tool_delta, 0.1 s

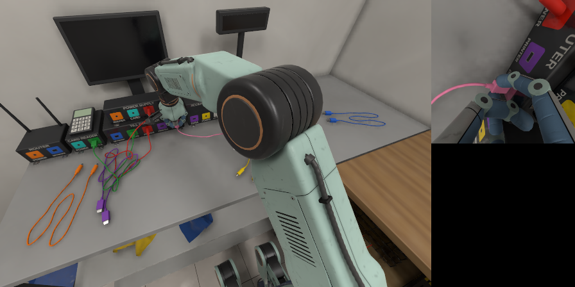R -164 446 530, -9 94 32, -27 -34 90, 24, tips 0 29 102, 12 -9 141, -15 -7 142. Base. Head -21 47. Camera 491, 0 73 68, 100 0 0

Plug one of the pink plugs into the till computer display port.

R501504506499500500485t500500500i477506490m526505489 B500500500
